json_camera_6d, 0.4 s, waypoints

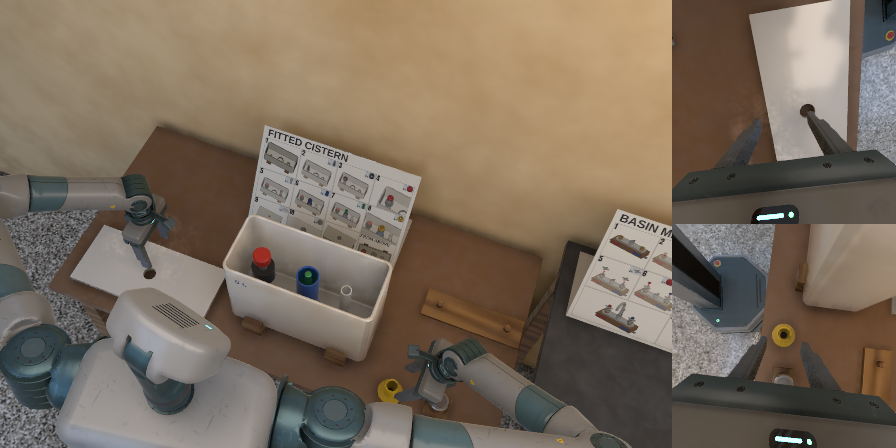R 161 363 1579, -36 37 85, 38 -78 50, 63. L -466 64 1783, -4 52 85, -36 79 -50, 85. Base. Camera 1643, 4 -52 -85
{"right": {"position": [0.161, 0.363, 1.579], "rotation": [-0.851, -0.505, -0.142, 0.378, -0.778, 0.502], "gripper": 0.063}, "left": {"position": [-0.466, 0.064, 1.783], "rotation": [0.934, 0.324, -0.152, -0.355, 0.792, -0.497], "gripper": 0.085}, "base": [0.000, 0.000, 0.000]}

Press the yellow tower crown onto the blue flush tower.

{"right": {"position": [0.158, 0.366, 1.583], "rotation": [-0.855, -0.493, -0.160, 0.362, -0.789, 0.498], "gripper": 0.063}, "left": {"position": [-0.467, 0.064, 1.783], "rotation": [0.934, 0.324, -0.152, -0.355, 0.792, -0.497], "gripper": 0.085}, "base": [0.000, 0.000, 0.000]}
